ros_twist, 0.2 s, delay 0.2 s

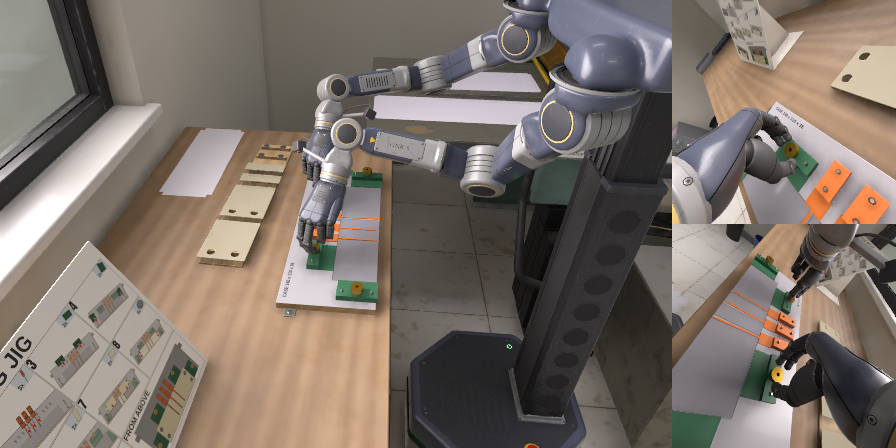R 519 -115 880, -1 -1 -100, 20 98 -1, 27, tips 15 26 124, 24 68 126, 6 68 125, -10 40 66, -22 40 59. L 518 112 880, 0 -1 -100, -39 -92 1, 27, tips 15 -25 124, 24 -68 125, 6 -68 125, -10 -40 65, -22 -38 59. Base. Camera 397 978 1578, 7 -80 -60, -100 -9 1

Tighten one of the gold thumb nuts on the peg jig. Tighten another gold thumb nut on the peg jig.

right_twist: {linear: {x: 0.005, y: 0.002, z: -0.001}, angular: {x: 0.00, y: 0.01, z: 1.89}}
right_gripper: {position: 0.027}
right_thumb: {thumb_x: 0.000, thumb_y: 0.000, thumb_z: 0.000}
right_index: {index_x: 0.000, index_y: 0.000, index_z: 0.000}
right_middle: {middle_x: 0.000, middle_y: 0.000, middle_z: 0.000}
right_ring: {ring_x: 0.000, ring_y: 0.000, ring_z: 0.000}
right_little: {little_x: 0.004, little_y: -0.005, little_z: 0.004}
left_twist: {linear: {x: 0.003, y: 0.002, z: -0.015}, angular: {x: 0.00, y: -0.01, z: 1.46}}
left_gripper: {position: 0.027}
left_thumb: {thumb_x: 0.000, thumb_y: 0.000, thumb_z: 0.000}
left_index: {index_x: 0.000, index_y: 0.000, index_z: 0.000}
left_middle: {middle_x: 0.000, middle_y: 0.000, middle_z: 0.000}
left_ring: {ring_x: 0.000, ring_y: 0.000, ring_z: 0.000}
left_little: {little_x: 0.000, little_y: 0.000, little_z: 0.000}
cmd_vel: {linear: {x: 0.000, y: 0.000}, angular: {z: 0.00}}
